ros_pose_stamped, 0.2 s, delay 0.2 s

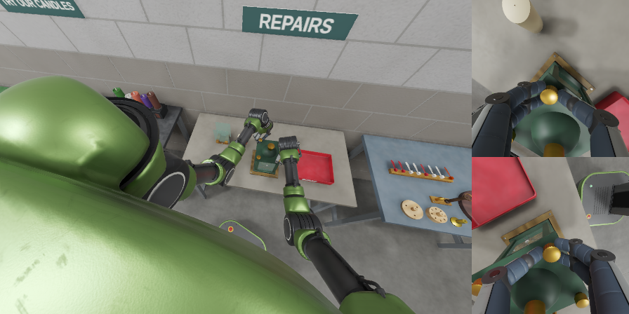R 590 50 201, -8 0 -100, -100 -2 8, 14, tips 0 -17 144, 12 14 145, -12 15 146. L 654 215 201, -8 4 -100, 84 -53 -9, 14, tips 0 17 144, 12 -15 145, -12 -15 146. Base. Camera 93 36 1018, 40 26 -88, 54 -84 0
right_pose: {position: {x: 0.5903, y: 0.0505, z: 0.2013}, orientation: {x: 0.714, y: -0.699, z: -0.029, w: 0.030}}
right_gripper: {position: 0.0140}
right_thumb: {thumb_x: 0.0000, thumb_y: -0.0168, thumb_z: 0.1441}
right_index: {index_x: 0.0115, index_y: 0.0139, index_z: 0.1449}
right_middle: {middle_x: -0.0115, middle_y: 0.0147, middle_z: 0.1456}
left_pose: {position: {x: 0.6538, y: 0.2147, z: 0.2014}, orientation: {x: -0.874, y: -0.484, z: 0.025, w: 0.038}}
left_gripper: {position: 0.0143}
left_thumb: {thumb_x: 0.0000, thumb_y: 0.0166, thumb_z: 0.1442}
left_index: {index_x: 0.0115, index_y: -0.0147, index_z: 0.1455}
left_middle: {middle_x: -0.0115, middle_y: -0.0150, middle_z: 0.1458}
base: {forward: 0.0000, left: 0.0000, turn_left: 0.000}

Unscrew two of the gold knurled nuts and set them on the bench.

right_pose: {position: {x: 0.5903, y: 0.0511, z: 0.2034}, orientation: {x: 0.809, y: -0.586, z: -0.022, w: 0.026}}
right_gripper: {position: 0.0000}
right_thumb: {thumb_x: 0.0000, thumb_y: -0.0028, thumb_z: 0.1385}
right_index: {index_x: 0.0115, index_y: 0.0067, index_z: 0.1422}
right_middle: {middle_x: -0.0115, middle_y: 0.0045, middle_z: 0.1417}
left_pose: {position: {x: 0.6537, y: 0.2151, z: 0.2034}, orientation: {x: -0.770, y: -0.637, z: 0.021, w: 0.028}}
left_gripper: {position: 0.0001}
left_thumb: {thumb_x: 0.0000, thumb_y: 0.0020, thumb_z: 0.1384}
left_index: {index_x: 0.0115, index_y: -0.0071, index_z: 0.1426}
left_middle: {middle_x: -0.0115, middle_y: -0.0055, middle_z: 0.1425}
base: {forward: -0.0001, left: 0.0001, turn_left: 0.000}
